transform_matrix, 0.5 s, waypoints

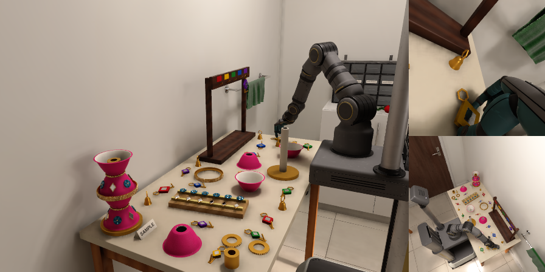R 416 -321 13, 2 -2 -100, 76 -65 3, 21, tips 12 12 105, 13 55 106, 5 37 61. Base. Camera 18 1214 537, 46 -83 -31, -88 -47 -3
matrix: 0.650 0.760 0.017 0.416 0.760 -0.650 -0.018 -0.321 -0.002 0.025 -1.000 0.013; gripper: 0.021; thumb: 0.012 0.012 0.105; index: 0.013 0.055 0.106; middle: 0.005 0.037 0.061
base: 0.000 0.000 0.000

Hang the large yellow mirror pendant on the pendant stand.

matrix: 0.650 0.655 0.385 0.450 0.728 -0.682 -0.068 -0.271 0.218 0.324 -0.920 0.084; gripper: 0.006; thumb: 0.013 0.027 0.103; index: 0.015 0.043 0.103; middle: 0.005 0.037 0.055
